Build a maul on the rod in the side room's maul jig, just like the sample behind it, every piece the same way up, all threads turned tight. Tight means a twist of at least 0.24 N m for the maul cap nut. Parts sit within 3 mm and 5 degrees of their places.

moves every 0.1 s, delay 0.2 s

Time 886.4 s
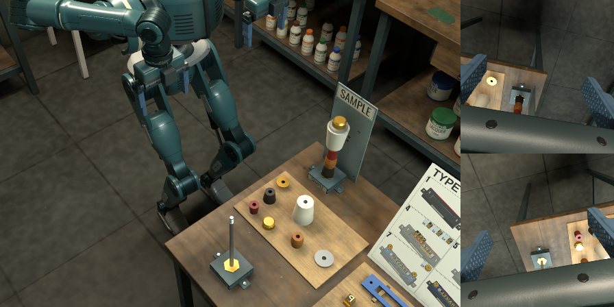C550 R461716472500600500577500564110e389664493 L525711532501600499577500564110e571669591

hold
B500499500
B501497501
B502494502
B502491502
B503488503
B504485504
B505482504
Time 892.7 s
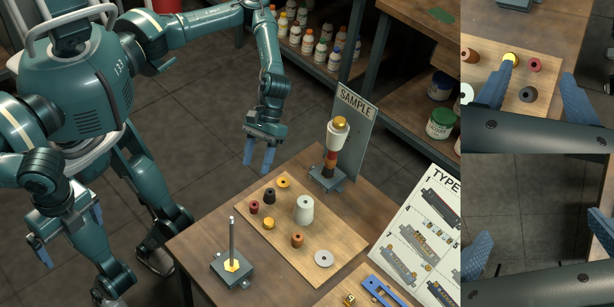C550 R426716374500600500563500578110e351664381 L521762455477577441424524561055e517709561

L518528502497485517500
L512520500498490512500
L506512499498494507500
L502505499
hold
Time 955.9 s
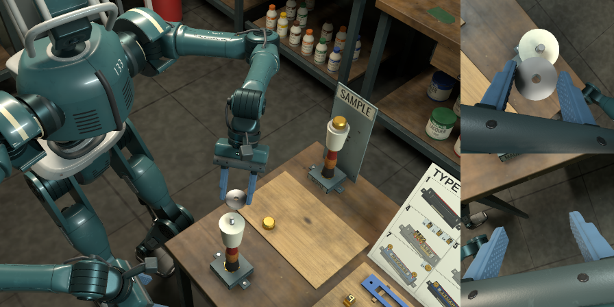C550 R462758367542587527554499416072e364718363 L504730408489587452403500523048e521702507

hold
L499500494
L498500488
L496500482
L496501479499499500500
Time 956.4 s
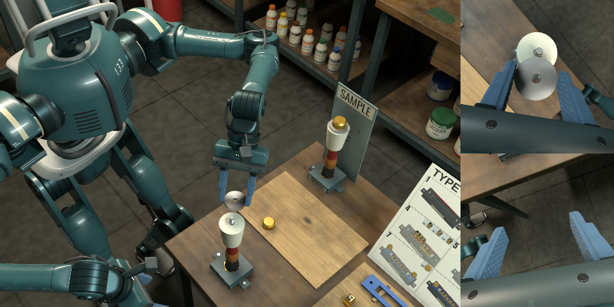C550 R462758367542587527554499416072e364718363 L504730406489587452403500523048e521702505

L497503484
L498506491
L499507497
L500506499
L501504500
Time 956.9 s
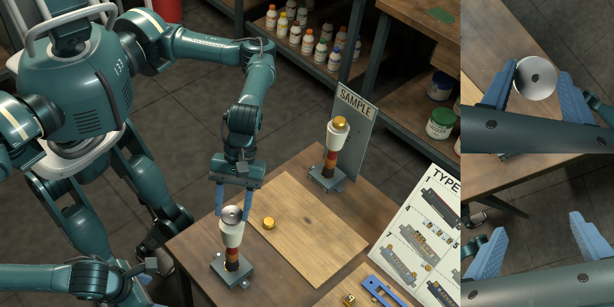C550 R462758367542587527554499416072e364718363 L502733399489587451402500522048e519703499

L500503500
L500502500
hold
hold
L500502500
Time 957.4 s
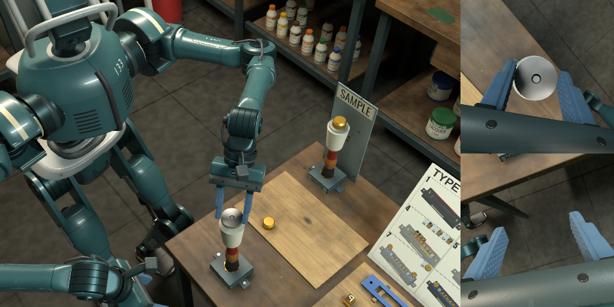C550 R462758367542587527554499416072e364718363 L502734399489586451402500522048e519704499

L500505500
L500508500
L500509500
L500507500
L500504500
hold
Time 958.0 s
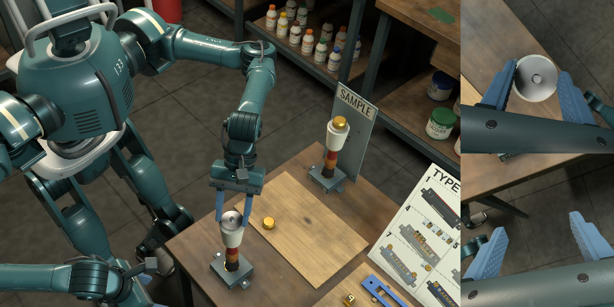C550 R462758367542587527554499416072e364718363 L502738399489586451402500522048e519705499

hold
L500502500500500500519
hold
hold
hold
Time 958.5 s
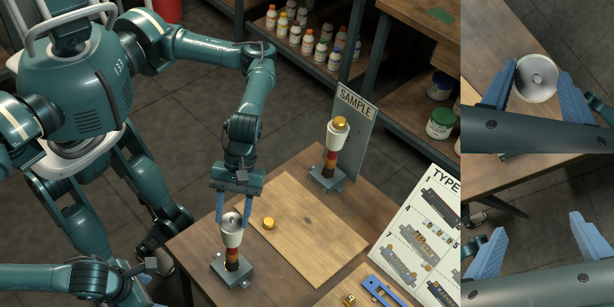C550 R462758367542587527554499416072e364718363 L502739399489586451402500522056e519706499

hold
hold
L500497501
L501494503
L502489508
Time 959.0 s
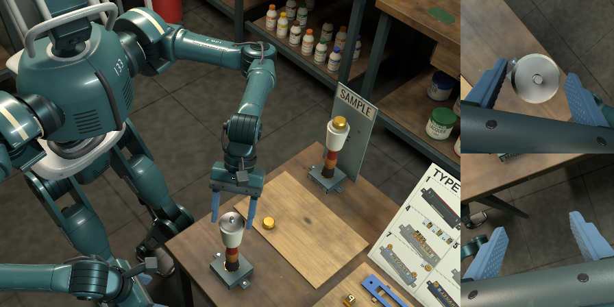C550 R462758367542587527554499416072e364718363 L502739399489586451402500522067e519706500

L502485514501499501500
L503487521503496502487
L504495527505491504500
L505507530508485506500e506496522
L507520531511479508500e505498520
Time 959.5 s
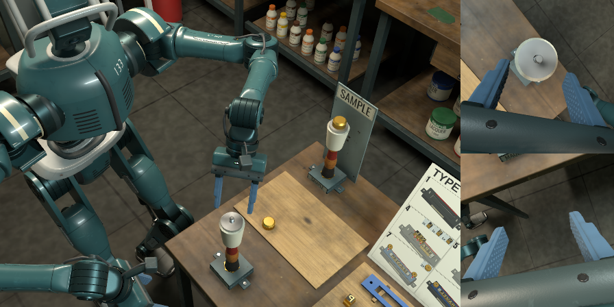C550 R462758367542587527554499416072e364718363 L504733408490588453401496515054e521703506

L510528529513476508500e504504516
L512532526513474508500e503507512
L514533523513473507500
L516534521513472506500
L518535518512472505500
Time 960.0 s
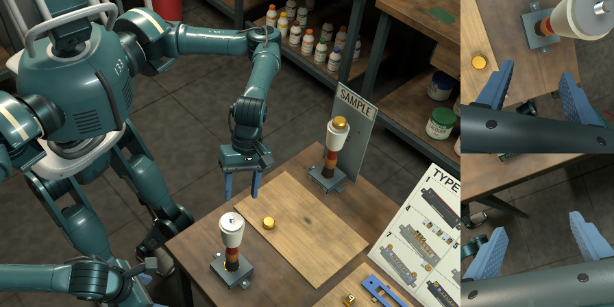C550 R462758367542587527554499416072e364718363 L509748423494595470407484467054e523705514

L520535515512471504500
L522534513512471503500
L523534511512471502500
L521532507510474501500
L519530505509477500500
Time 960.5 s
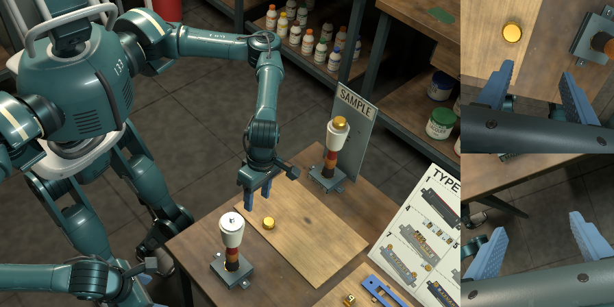C550 R462758367542587527554499416072e364718363 L521766432498599489440490421054e523710513

L515524504507482499500
L509516502504488499500
L504509501502494499500
L501503500
hold
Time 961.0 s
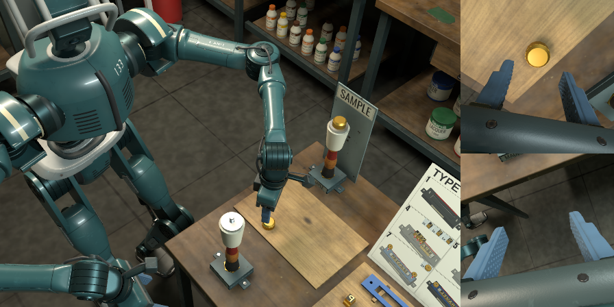C550 R462758367542587527554499416072e364718363 L527778434500600500465500406054e522714509

hold
L500505499
L501511499
L501518499
L501522499
L500521500
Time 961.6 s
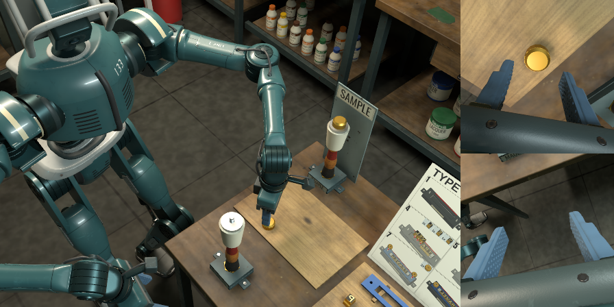C550 R462758367542587527554499416072e364718363 L528781433500600500465500406054e522716508

L500518500
L500512499
L499508500
L500503500
hold
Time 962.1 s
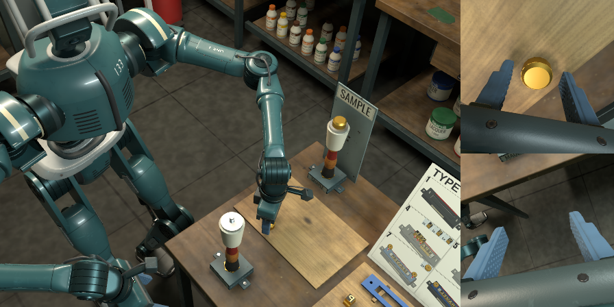C550 R462758367542587527554499416072e364718363 L528791433500600500465500406054e521720507

hold
hold
L500500500500500500460
L500500500500500500460
L500500500500500500460
L500500500500500500460
